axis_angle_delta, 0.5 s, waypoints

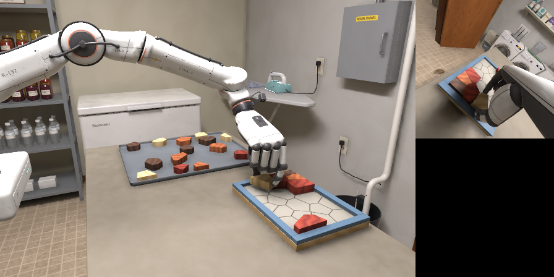R 833 -168 898, 0 0 -100, 21 -98 0, 30, tips 21 31 177, 21 102 178, 9 63 92, -15 60 82, -31 59 75. Base. Camera 382 -844 1283, 35 88 -32, 93 -38 -2

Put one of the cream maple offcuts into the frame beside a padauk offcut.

position: 0.4 0.2 -0.5; rotation: -0.23 -0.94 0.24 0.1; gripper: 1.5; thumb: 0.0 0.6 -0.1; index: 0.1 -0.5 -0.1; middle: 0.0 0.0 0.0; ring: 0.0 0.0 0.0; little: 0.1 0.0 0.0
base: 0.0 0.0 0.0
